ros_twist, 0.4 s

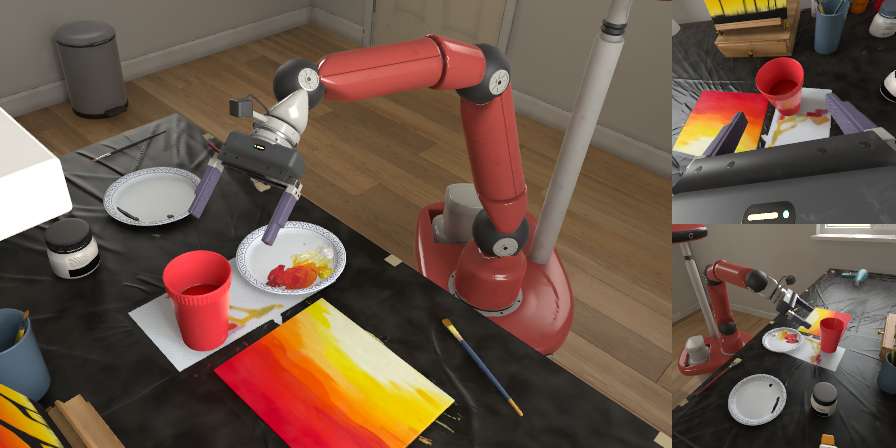R 405 -499 898, 73 -37 -57, -45 -89 0, 110. Camera 1085 -373 1445, -78 2 -63, -1 100 4

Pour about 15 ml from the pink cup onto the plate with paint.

twist: {linear: {x: 0.119, y: -0.049, z: -0.100}, angular: {x: 0.00, y: 0.00, z: 0.00}}
gripper: {position: 0.110}
